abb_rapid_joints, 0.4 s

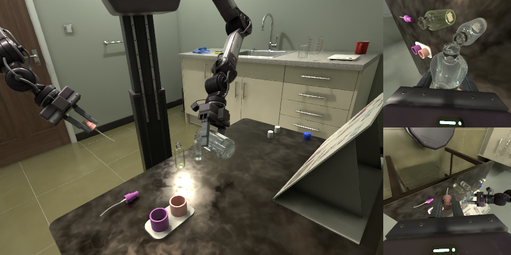R joints 23 87 -86 109 -7 19 -98, 281 -275 177, 24 65 -72, -39 75 54, 21. L joints 10 34 -59 87 -5 -24 -85, 453 58 94, 53 -41 -74, -19 80 -57, 63. Torso joints 931. Base. Camera 978 -237 436, -83 36 -42, 42 91 -6
T_ROB_R: MoveAbsJ [22.7,86.9,-86.3,108.6,-6.6,18.8,-98.4], vmax, fine, tool0;
T_ROB_R: g_MoveTo 21.5;
T_ROB_L: MoveAbsJ [10.4,34.3,-59.2,87.4,-4.6,-24.1,-84.7], vmax, fine, tool0;
T_ROB_L: g_MoveTo 63.3;
Set_torso [930.5];
Set_base [0.0,0.0,0.0];

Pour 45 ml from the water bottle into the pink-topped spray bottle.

T_ROB_R: g_MoveTo 12.5;
T_ROB_L: MoveAbsJ [10.4,34.3,-59.2,87.5,-4.5,-24.1,-84.7], vmax, fine, tool0;
T_ROB_L: g_MoveTo 53.4;
